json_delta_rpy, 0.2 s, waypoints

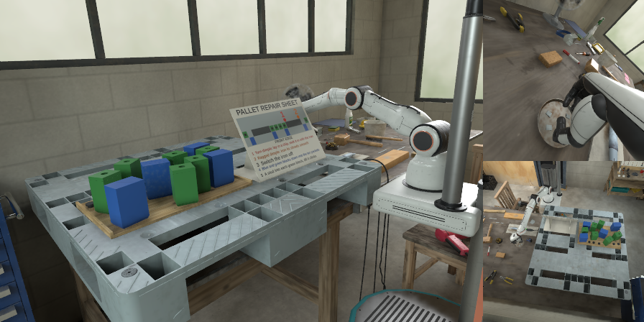R 839 -263 891, 0 0 -100, 27 -96 0, 16, tips 24 38 155, 25 88 157, 9 62 106, -14 57 94, -30 55 85. Base. Camera -329 1265 1396, 72 -63 -28, -67 -74 -6

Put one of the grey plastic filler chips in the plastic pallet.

{"arm": {"position": {"x": 0.6, "y": 0.4, "z": -5.1}, "rotation": {"roll": -0.3, "pitch": -0.3, "yaw": -1.0}, "grip": 0.07, "thumb": {"thumb_x": 1.0, "thumb_y": 6.0, "thumb_z": 0.0}, "index": {"index_x": 0.7, "index_y": -2.8, "index_z": 0.0}, "middle": {"middle_x": -0.4, "middle_y": -0.4, "middle_z": -0.6}, "ring": {"ring_x": -0.1, "ring_y": 0.1, "ring_z": 0.2}, "little": {"little_x": 0.6, "little_y": -0.5, "little_z": -0.8}}}
